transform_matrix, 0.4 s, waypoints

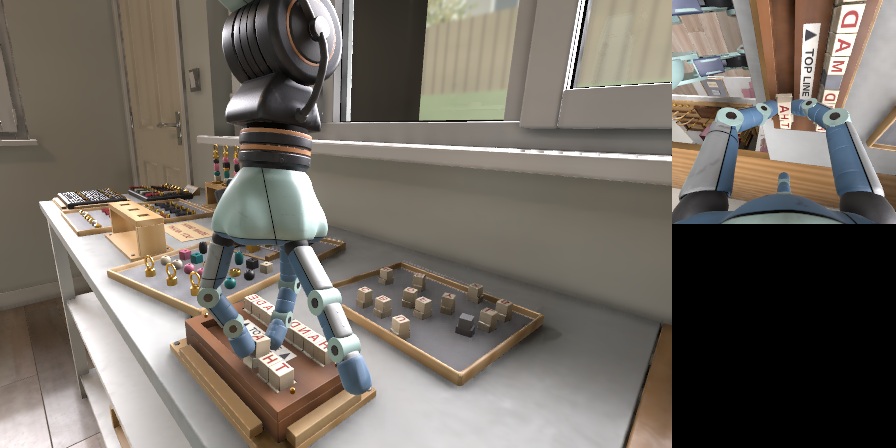R 336 -60 825, -15 -7 -99, 83 -55 -9, 80, tips 0 -16 147, 14 8 147, -97 56 127. Base. Camera 183 -297 1003, 69 68 -25, 71 -71 2
matrix: 0.539 0.828 -0.153 0.336 0.829 -0.554 -0.074 -0.060 -0.146 -0.087 -0.985 0.825; gripper: 0.080; thumb: 0.000 -0.016 0.147; index: 0.014 0.008 0.147; middle: -0.097 0.056 0.127
base: 0.000 0.000 0.000

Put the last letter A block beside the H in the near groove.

matrix: 0.540 0.829 -0.146 0.338 0.828 -0.554 -0.080 -0.061 -0.147 -0.078 -0.986 0.821; gripper: 0.065; thumb: 0.000 -0.013 0.146; index: 0.011 0.004 0.146; middle: -0.098 0.056 0.126
